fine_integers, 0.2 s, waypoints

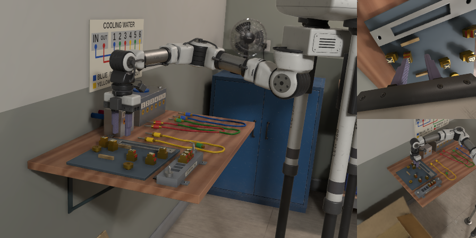R 778 -30 77, 0 1 -100, -79 61 1, 36. Base. Camera 847 1292 470, -18 -95 -25, -98 17 6
77798,-3046,7709,13874,-28180,-128,3608,0,0,0

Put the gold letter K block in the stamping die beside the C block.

81858,-6176,7546,13455,-28400,-19,3608,-8,-2,0
